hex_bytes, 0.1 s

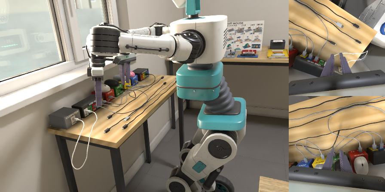R -143 381 1260, -9 99 9, -74 -1 -67, 22. L -239 377 965, -12 99 -3, 16 -1 -99, 22. Base. Camera 471, -3 36 93, 100 9 0

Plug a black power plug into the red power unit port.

7B56F78018247E78E4D4582D7EE8087E9800749D45800800800
